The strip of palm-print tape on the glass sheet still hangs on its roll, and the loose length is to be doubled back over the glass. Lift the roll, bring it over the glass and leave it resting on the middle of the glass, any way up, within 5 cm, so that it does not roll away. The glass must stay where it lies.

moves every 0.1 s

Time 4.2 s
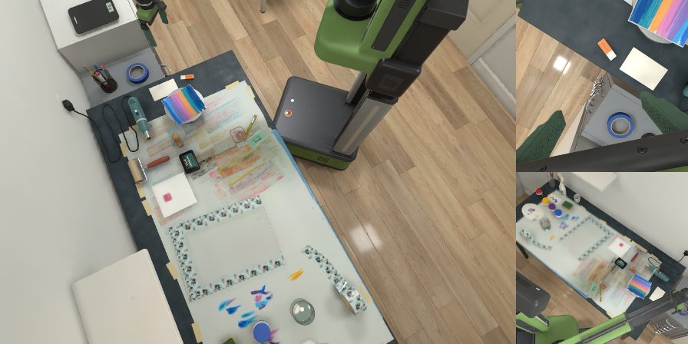C572 R399763487500600500467500406110e424696487

hold
R499500490499500500500
R497500474497500501500
R495500455494500501500
R495499440493501502500
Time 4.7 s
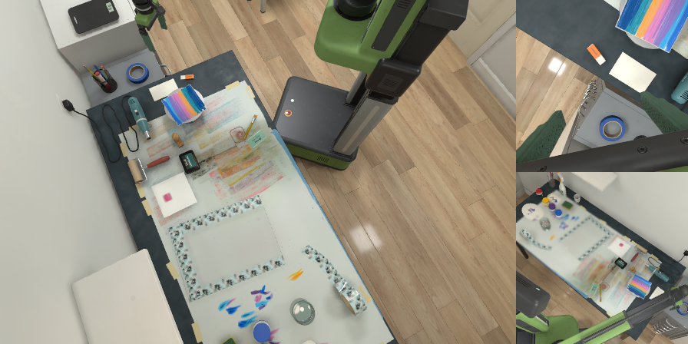C572 R398763480499600497467497406110e424696483

R496498431491501502500
R497498427491501502500
R499497426490501501500
R501497426490500500500
R504496426490501500500
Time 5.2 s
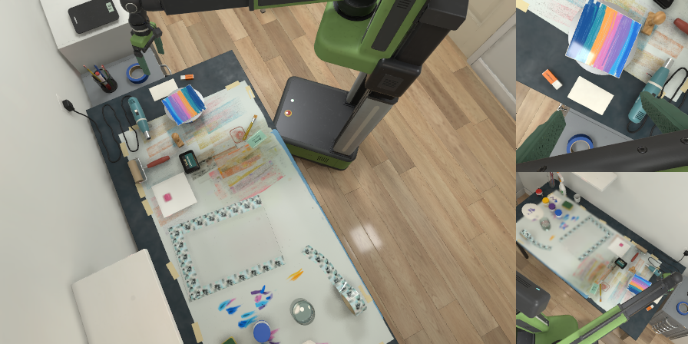C572 R397763451497599485466485407110e424696464

R506495427490501500500
R508494426490501499500
R510494427490501499500
R512494427490501498500
R514493428490501498500
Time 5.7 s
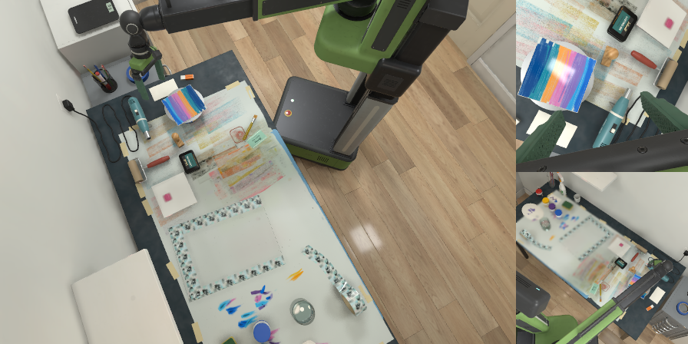C572 R400760417498596471464472411110e426696445

R516493428490501497500
R518492429491500497500
R520492430491500497500
R522491430490501496500
R524490431490501496500
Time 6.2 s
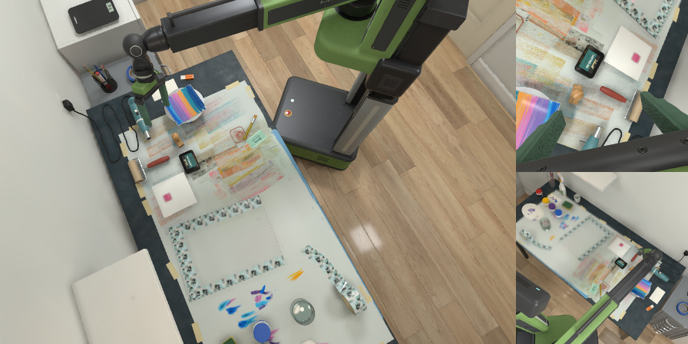C572 R408757387502591458462462416110e430696425

R526490432490501495500
R528489433491501495500
R530489433491501494500
R532488434491500494500
R533488435491500494500
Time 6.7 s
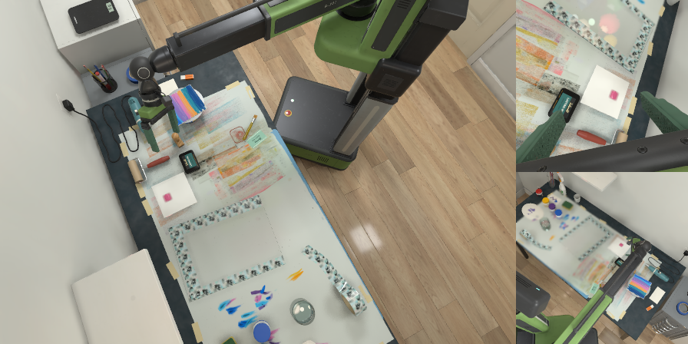C572 R420753359508585447458455421110e436696407

R535487436492500493500
R537487437492501493500
R538486439492501492500
R540486440492500492500
R541486441492500492500
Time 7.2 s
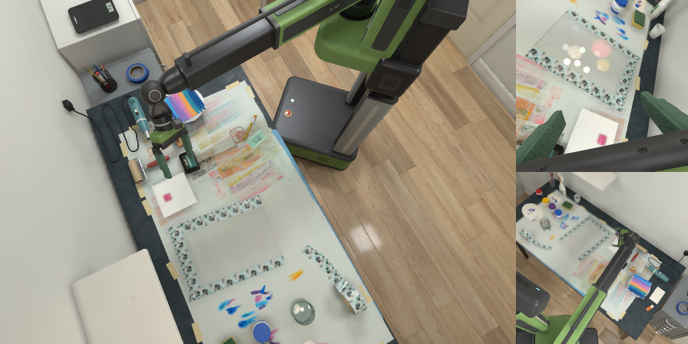C572 R435748332516577438452451427110e444696389

R543486442492500491500
R544485443493500491500
R546484444493500490500
R548484446493500490500
R549484448493500490500
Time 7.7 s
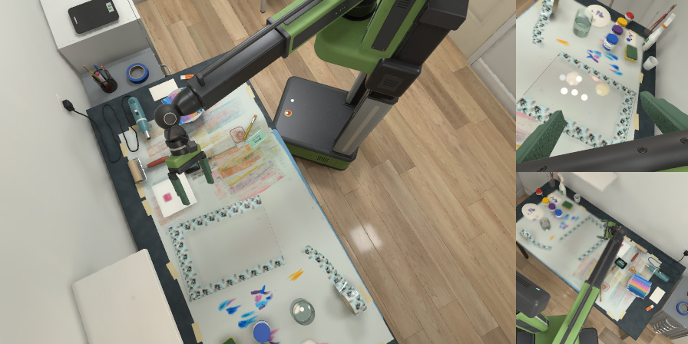C572 R452743311524569432446451431110e455696372

R550483449494500490500
R552483450494499489500
R553482452495499489500
R554482453495499489500
R555481455495499488500
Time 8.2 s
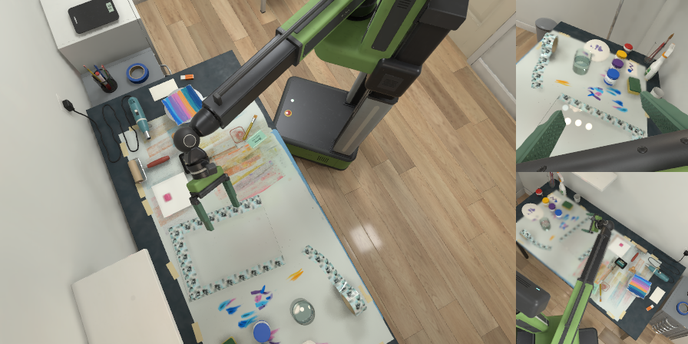C572 R475735287535558427439455435110e467696356

R557481456496499488500
R558482458496499488500
R558481459496499487500
R559481461497499487500
R560480463497498487500
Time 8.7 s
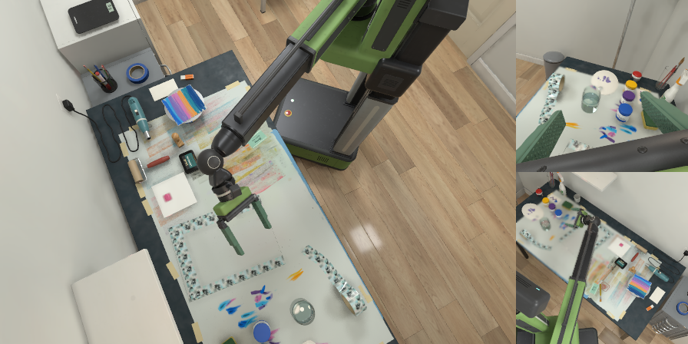C572 R499728270546547425432463436110e482696341

R561480465497498487500
R562480466498498486500
R563480467498498486500
R564480469499498486500
R564479471499498486500
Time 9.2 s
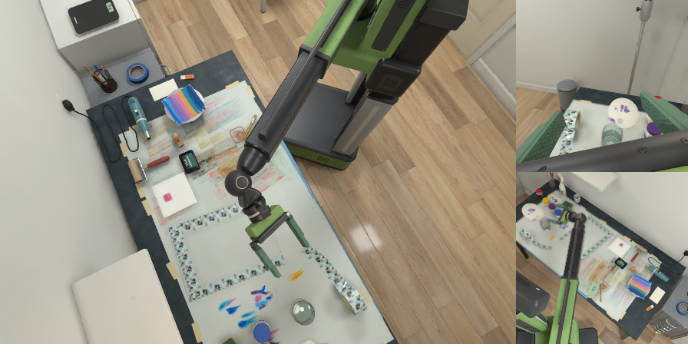C572 R526720255556536425428475435110e499696328

R565479473499497486500
R566479475500497485500
R566479477500497485500
R565479479501497485500
R563480481501497486500
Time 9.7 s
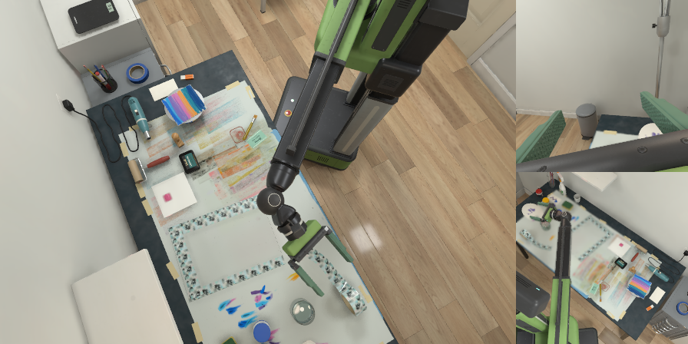C572 R553712244565523428427491432110e517696317

R556482484501497488500
R547485488501497490500
R531489492500498493500
R517494496
hold
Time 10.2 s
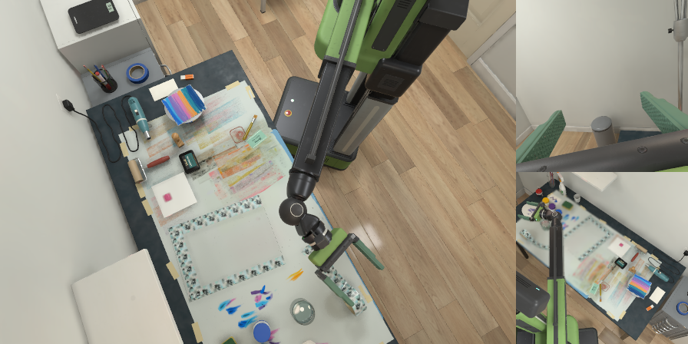C572 R568707240569516430429499430110e530696311

R502498500500500499500
R500499500
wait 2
R500502500
R500505501e499506500
R500510500e500510500
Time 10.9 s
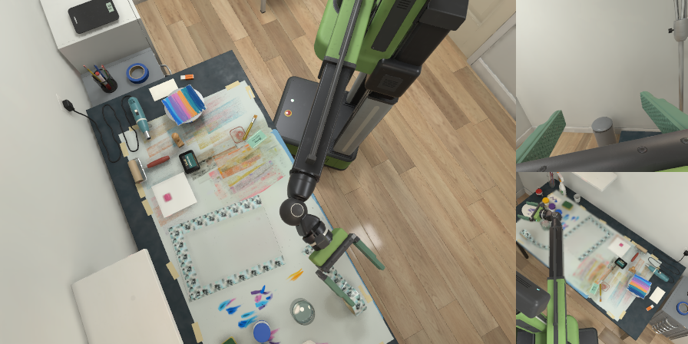C572 R569707240569516430429500430110e530697311

R500514500e499514500
R499518500e499519499
R500523500e499522500
R500527500e500526500
R500531500e500528499
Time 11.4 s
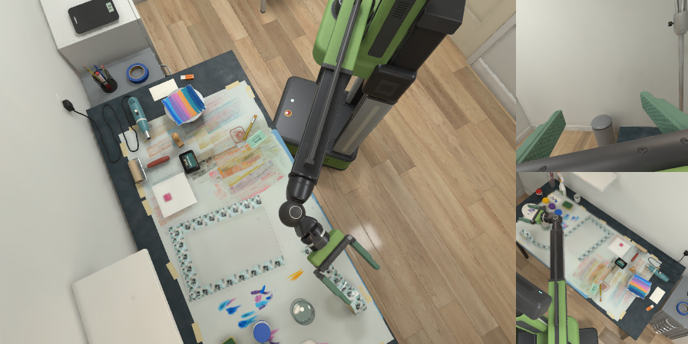C572 R569717240569516430429500430110e530705311

R500534500e500529499
R500535501e500529499
R500533501e500529499
R500533500e500529499
R499531500e499529499
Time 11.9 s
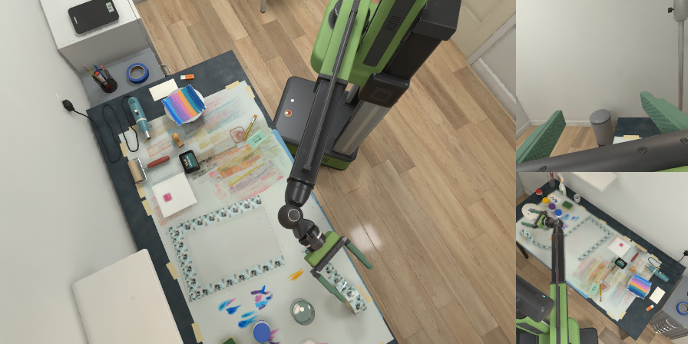C572 R569730240569517430429500430110e531717311

R499530500e499529499
R499531500e499529499
R500532500e500529499
R500532500e500529499
R500532500e500529499
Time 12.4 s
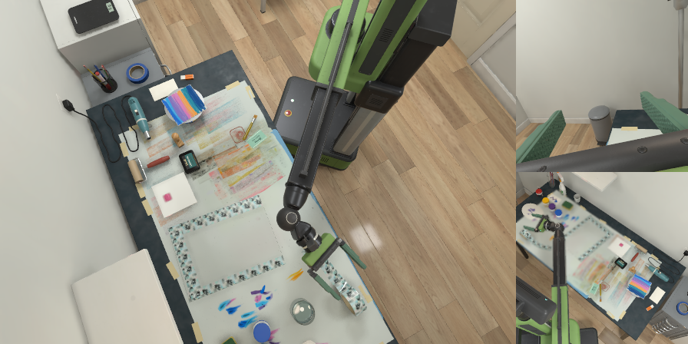C572 R569743240569518430429500430110e530730310

R500530500e500529500
R500530500e500529500
R500531500e500529500
R500532500e500529500
R500532500e500529500
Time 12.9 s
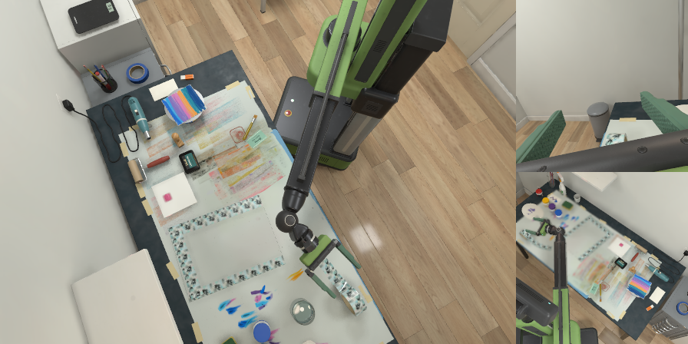C572 R569755240569517430429500430110e531742310

R500532500e500529500
R500532501e500529500
R500530501e499529500
R500531500e499529500
R499531500e499529499
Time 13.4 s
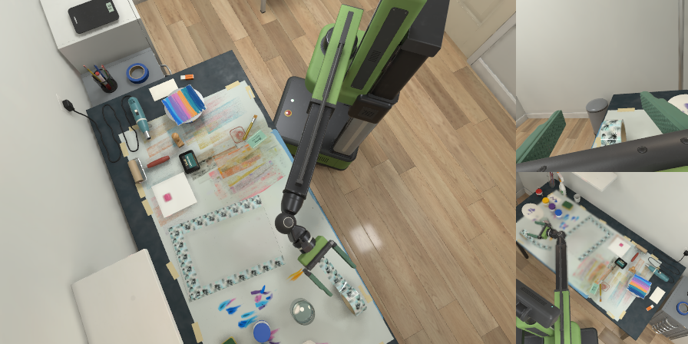C572 R569768240569517430429500430110e531755311

R499531500e499529499
R500531500e499529499
R500530500e500529499
R500530500e500529499
R500531500e500529499
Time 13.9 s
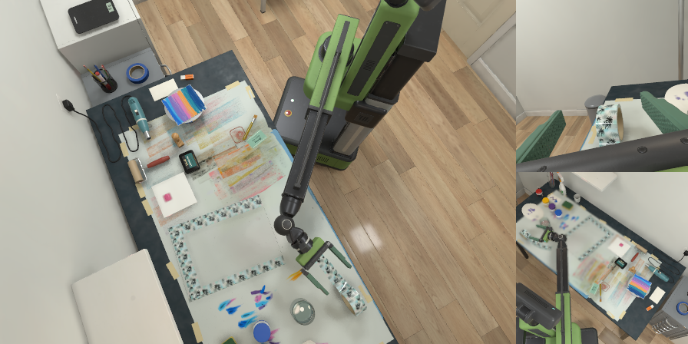C572 R569780240569517430429500430110e530767311

R500531500e500529500
R500532500e500529499
R500531500e500529499
R500531500e499529500
R500529500e499529500
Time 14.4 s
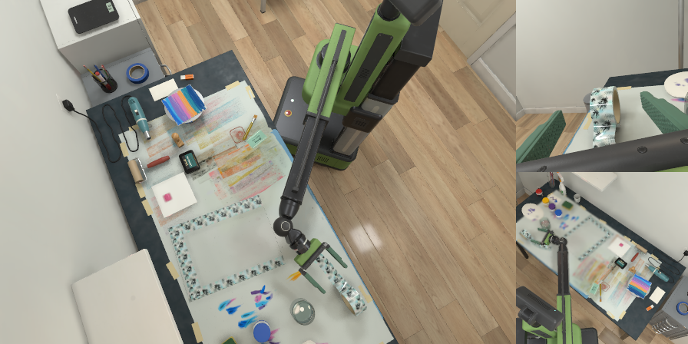C572 R569791240569517430429500430110e531780310

R500526500e499529500
R500522501e499526500
R499517501e499520500
R499512500e499513500
R500507500
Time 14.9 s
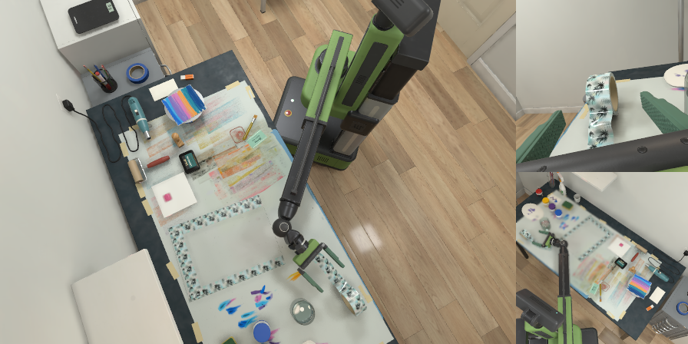C572 R569800240569516430429500430110e530790311

R500503500
hold
hold
R509504494501499501500
R518508486502498502500
R528512478503498504500
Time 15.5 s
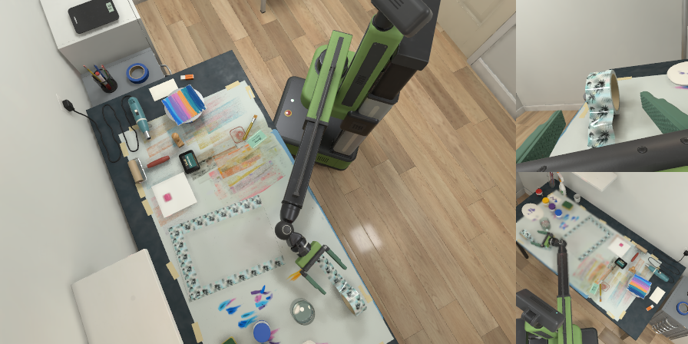C572 R572802237570518431430500429110e532790308

R533515474504497505500
R535516473505497505500
R534515473505497505475
R527513478504498504500
R521510483
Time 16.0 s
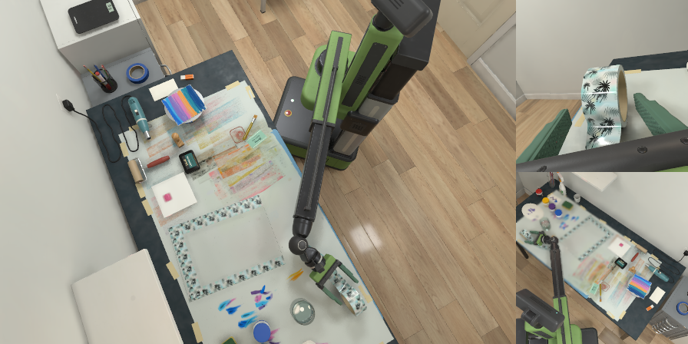C572 R585808227571526435433500426092e543790295

R512506490502499502500
hold
hold
R500500500500500500460
R500500500500500500460
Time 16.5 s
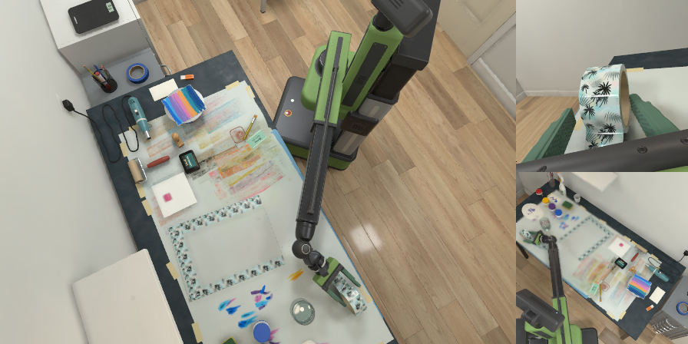C572 R588809225571529436433500426073e546790292

R500500500500500500460
R500500500500500500460
R499500500500500500460
R499500500499500500490
R499500500499500500490
R500500500500501500490
hold
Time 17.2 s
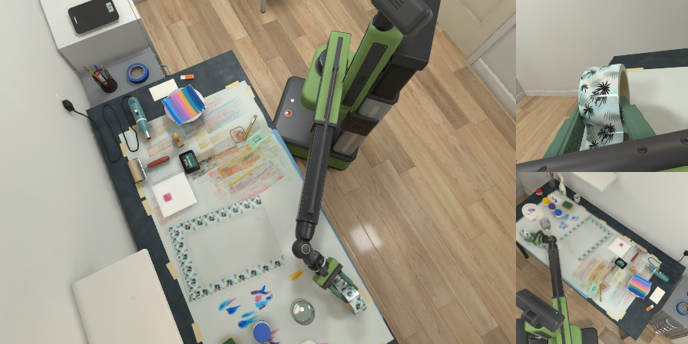C572 R588809225571529436433500425049e546790292

R500500500
hold
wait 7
R500497500
R500491500e499492500
R500481500e499483500
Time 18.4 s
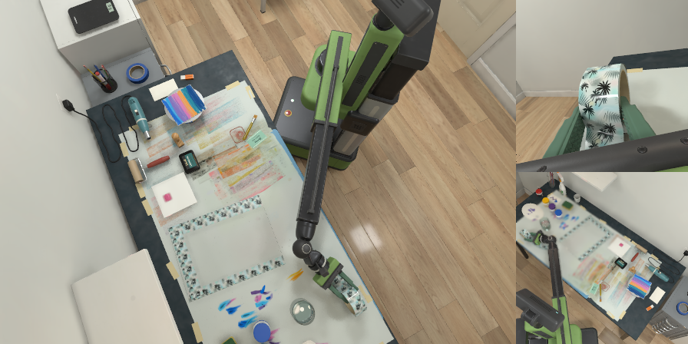C572 R588808225571529436433500426049e546789292

R500472500e499476500
R500467500e499472500
R500468500e500471500
R500474500e500475499
R501483500500500500500
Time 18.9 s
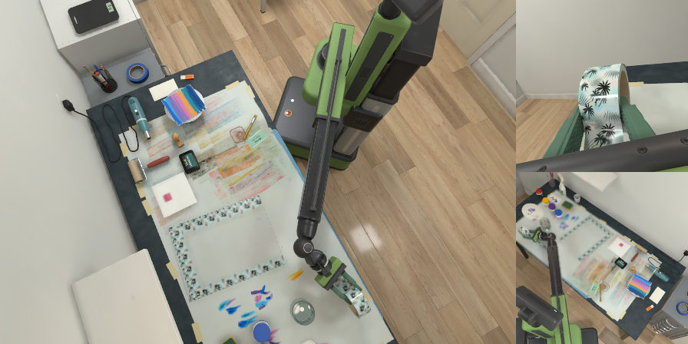C572 R587797225571529436433500426049e545778292

hold
hold
hold
R492495511498500499500
R481491523497500498500
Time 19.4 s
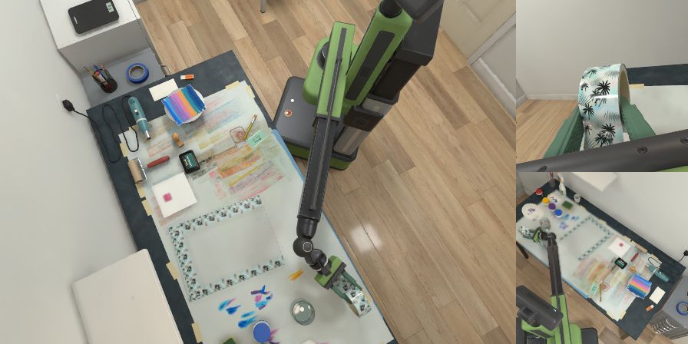C572 R586795227571528436433500426049e545777293

R468487536496502496500
R460485543496504495500
R454484546496508494500
R451484546497511494500
R448485544497515494500
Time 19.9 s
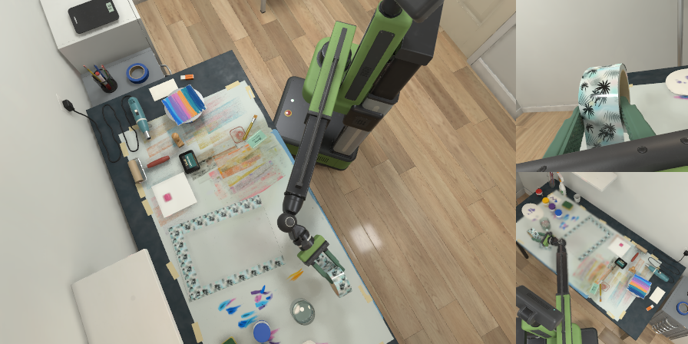C572 R569790245566519427426501433049e534777314

R445487542498517494500
R442489540498519495500
R439491537498521496500
R437493533499523497500
R435496530499524498500
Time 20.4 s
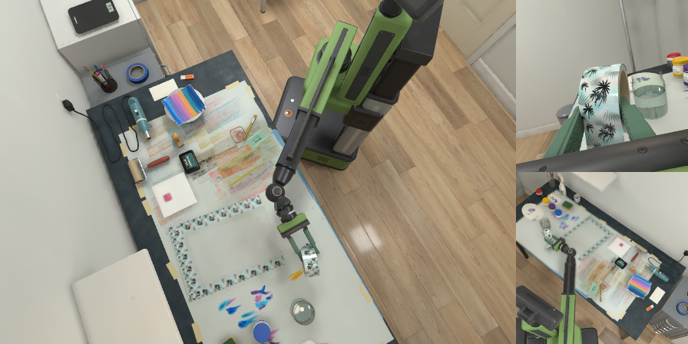C572 R547786259546514412411504454049e526777341

R432498527500524499500
R430499524500524500500
R429499521500523500500
R428500518500522500500
R427501514501521500500
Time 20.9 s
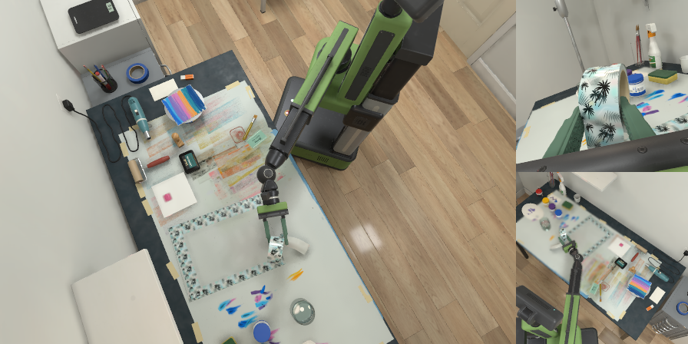C572 R515786271512513402401505488049e520777357

R426503512502520500500
R427507509503518499500
R428513507506516498500
R431522505510513497500
R436530503513510495500
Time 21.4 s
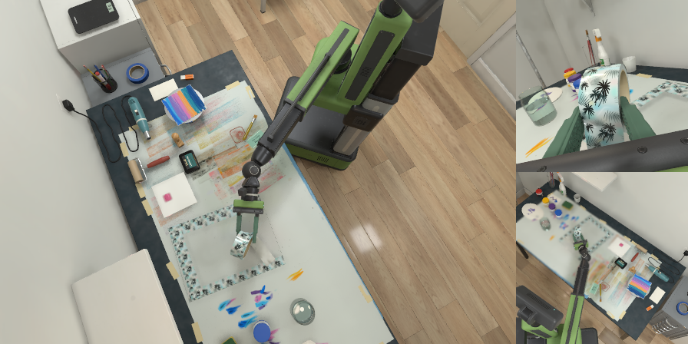C572 R485791274490521403401508512049e508777360

R447535502515507493500
R459537502516505492500
R474534501515503493500
R485529501513502494500
R493522501510501495500
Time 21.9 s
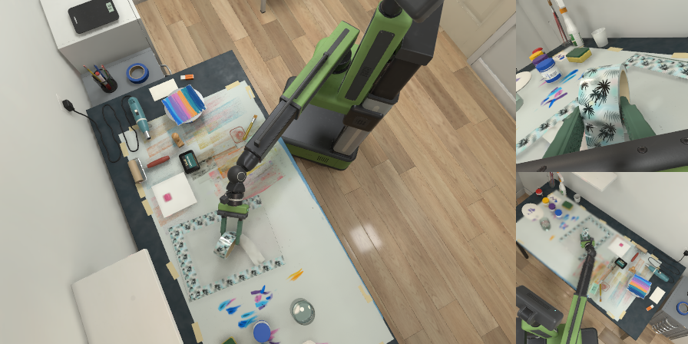C572 R471804275488541410403515520049e495777356

R497515501507500497500
hold
hold
hold
hold
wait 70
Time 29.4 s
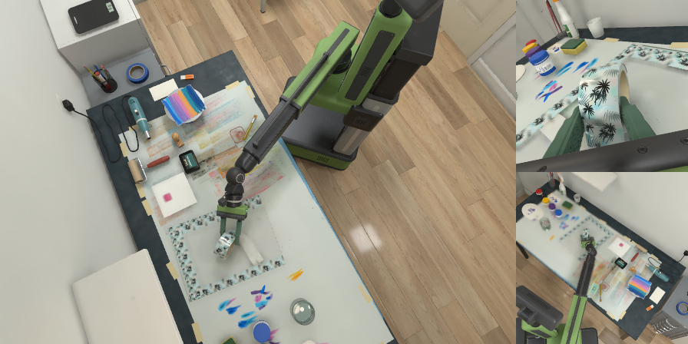C572 R471807275489545412403516520049e494777354

R500501500500500499530
hold
hold
R499500500500500500500
hold
hold
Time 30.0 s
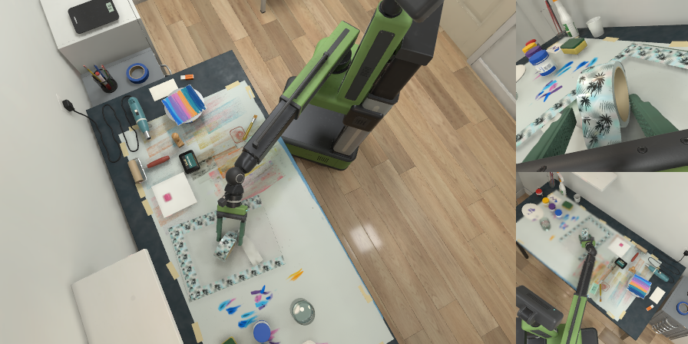C572 R471807275489546412403516520079e493777354

R500499503500500500532
R502496514498500500500
R503493528497500500500
R505489544495500501500
R506486553494500501500
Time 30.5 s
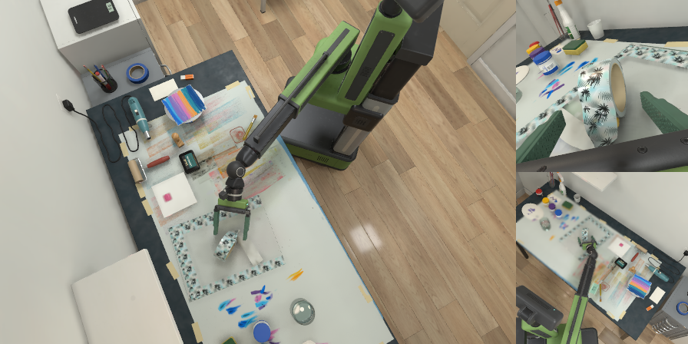C572 R472806283489543410403516520110e495777362

R506485555493500501500
R506487548494500500500
R503492532
R502496516498500500500
hold
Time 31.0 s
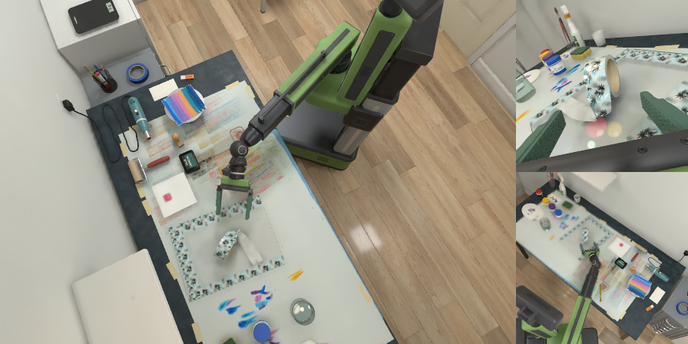C572 R474801300488536408403517519110e499777381

hold
hold
hold
hold
hold
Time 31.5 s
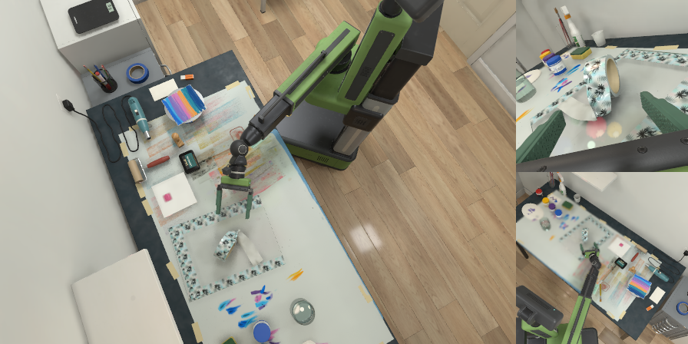C572 R474801300488536407403517519110e499777381

R499500500
hold
hold
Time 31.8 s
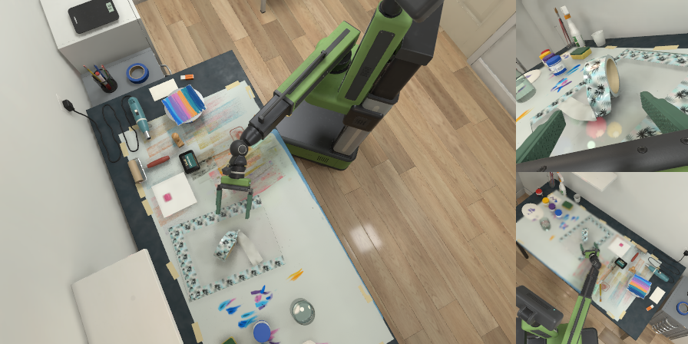C572 R474801300488536408403517519110e499777381

R500500500
hold
hold
hold
hold
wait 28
done
